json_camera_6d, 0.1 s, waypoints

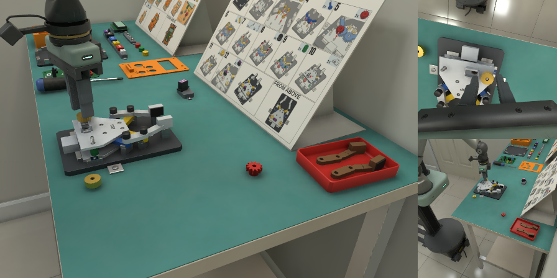R -229 -59 655, -3 86 52, -67 -40 63, 31. Camera 363, 3 -85 -52
{"arm": {"position": [-0.229, -0.059, 0.655], "rotation": [-0.745, 0.327, -0.581, -0.666, -0.400, 0.629], "gripper": 0.031}}

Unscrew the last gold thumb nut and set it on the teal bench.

{"arm": {"position": [-0.229, -0.053, 0.658], "rotation": [-0.743, 0.328, -0.584, -0.669, -0.403, 0.624], "gripper": 0.031}}
